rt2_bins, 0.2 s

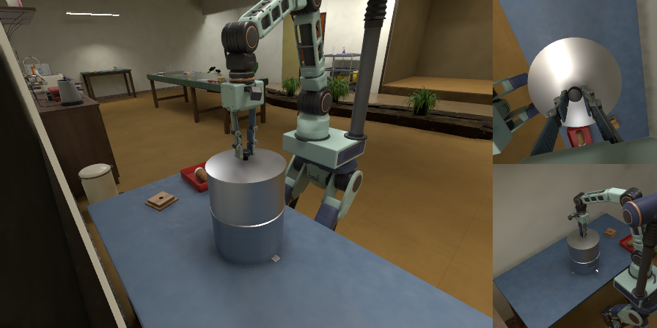R 472 100 329, 0 0 -100, 100 -1 0, 30. Base. Camera 867 608 593, -55 -71 -43, -78 63 -4

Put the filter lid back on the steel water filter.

0 128 128 128 128 129 128 215 128 128 128
